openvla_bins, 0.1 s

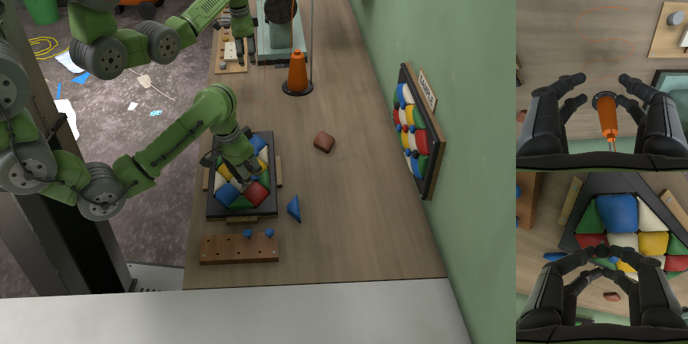R -29 6 1224, 25 61 75, -60 -52 61, 17, tips 18 -16 146, 18 17 146, -18 7 143, -18 -6 143. L -33 -374 1552, 13 68 72, -1 -73 68, 46, tips 18 31 146, 18 -31 147, -18 -31 146, -18 31 146. Base. Camera 1704, -6 -73 -68

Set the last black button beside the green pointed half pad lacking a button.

128 129 129 128 128 127 5 128 128 128 128 128 128 128 128 128 128 128 128 128 128 128 128 128 128 94 128 128 128 128 128 128 128 128 128 128 128 128 128 128 128
